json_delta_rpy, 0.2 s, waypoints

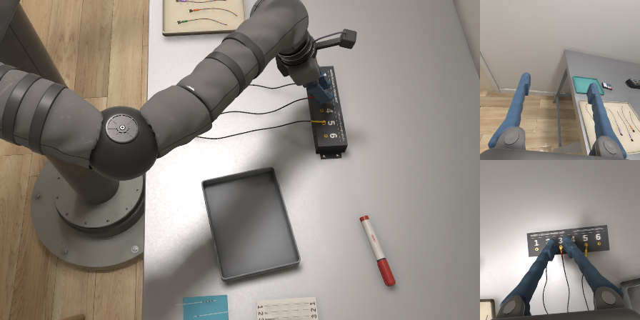R 676 19 64, 42 12 -90, 28 -96 0, 14. L 314 607 195, 93 6 -36, 9 -99 8, 124. Camera 596 -557 896, -7 42 -90, 99 16 0

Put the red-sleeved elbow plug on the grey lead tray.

{"right": {"position": {"x": 2.2, "y": 0.1, "z": -8.0}, "rotation": {"roll": 0.0, "pitch": -0.2, "yaw": 0.5}}, "left": {"position": {"x": 0.0, "y": 0.0, "z": 0.1}}}
